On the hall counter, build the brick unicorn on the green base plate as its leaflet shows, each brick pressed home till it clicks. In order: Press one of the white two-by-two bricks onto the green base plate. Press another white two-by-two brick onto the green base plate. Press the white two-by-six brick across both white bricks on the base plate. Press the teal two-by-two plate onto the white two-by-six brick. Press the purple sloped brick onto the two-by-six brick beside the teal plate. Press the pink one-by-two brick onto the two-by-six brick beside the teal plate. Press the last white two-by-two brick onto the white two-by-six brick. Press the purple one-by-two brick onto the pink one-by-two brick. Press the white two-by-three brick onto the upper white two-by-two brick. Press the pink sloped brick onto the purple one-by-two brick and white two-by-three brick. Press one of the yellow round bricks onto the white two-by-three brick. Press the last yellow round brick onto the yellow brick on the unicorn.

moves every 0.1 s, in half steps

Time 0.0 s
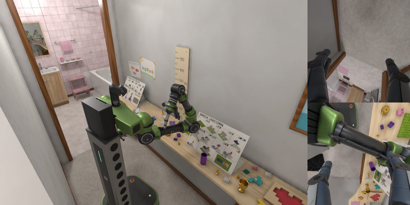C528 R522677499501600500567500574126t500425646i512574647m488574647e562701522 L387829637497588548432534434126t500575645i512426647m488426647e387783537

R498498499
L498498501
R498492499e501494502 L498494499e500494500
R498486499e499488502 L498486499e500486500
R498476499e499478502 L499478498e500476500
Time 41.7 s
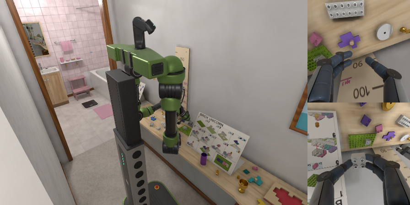C528 R558713551527582551429481568025t500479644i512521646m488521646e516688450 L534732619520597516482487597031t500524645i512476647m488476647e453687546

B507539491
B506529494
R501498496 B504519496
hold
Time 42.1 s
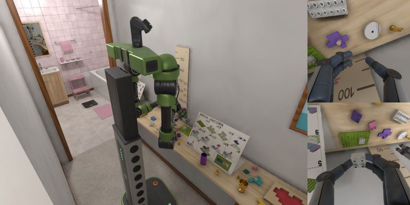C528 R555713560528582550430481569025t500479644i512521646m488521646e511688461 L532732628520597516483487598031t500524645i512476647m488476647e449687558

hold
hold
hold
hold
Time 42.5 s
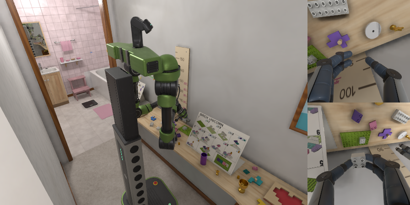C528 R556713559527582551430481569025t500479644i512521646m488521646e511688462 L532732627520597516483487598031t500524645i512476647m488476647e449687559

hold
hold
hold
hold
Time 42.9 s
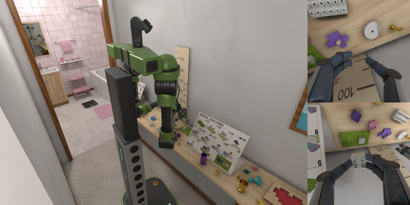C528 R555713560527582550430481569025t500479644i512521646m488521646e511688462 L532732627520597516483487598031t500524645i512476647m488476647e449687559

hold
R507514502495500503500
R516530512488502509500
R528552522477504516500
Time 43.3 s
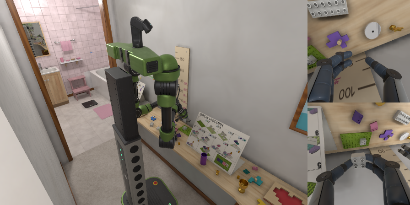C528 R557716561525585547431482570025t500479644i512521646m488521646e511688464 L532732627520597516483487598031t500524645i512476647m488476647e449687559

R537566530472506520500
R542574533468506521500
R542578533466506521500
R543578530466506521500
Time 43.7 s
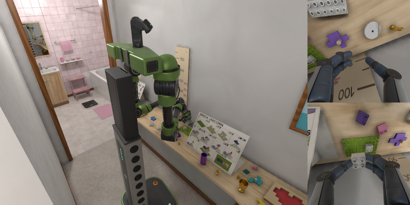C528 R564729566515594529436487575025t500479644i512521646m488521646e516687479 L532732627520597516483487598031t500524645i512476647m488476647e449687559

R541578531466506521500
R539580529468506521500
R535578524472504518500
R522568515482502511500
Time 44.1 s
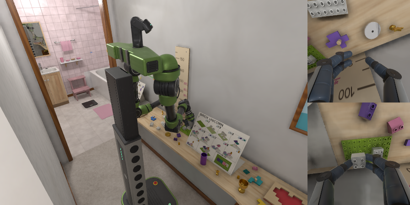C528 R570743571504599511439494579025t500479644i512521646m488521646e524682497 L532732627520597516483487598031t500524645i512476647m488476647e449687559

R512552505491502504500
R502530499
hold
hold
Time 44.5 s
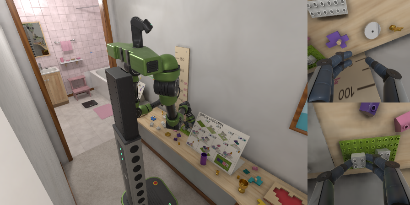C528 R571749571503600508440496580025t500479644i512521646m488521646e526680501 L532732627520597516483487598031t500524645i512476647m488476647e449687559

hold
hold
R498502501
R496504501499500498500
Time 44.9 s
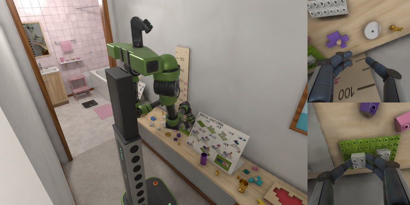C528 R571749571504600508440496580025t500479644i512521646m488521646e526680501 L532732627520597516483487598031t500524645i512476647m488476647e449687559

R494506502
R496506499
R498508499
R499512498
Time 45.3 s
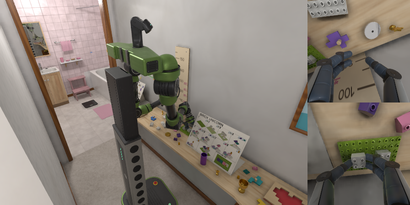C528 R571750572504600508440496580025t500479644i512521646m488521646e526680502 L532732627520597516483487598031t500524645i512476647m488476647e449687559

R504512499
R506512500
R504516499
R499522496
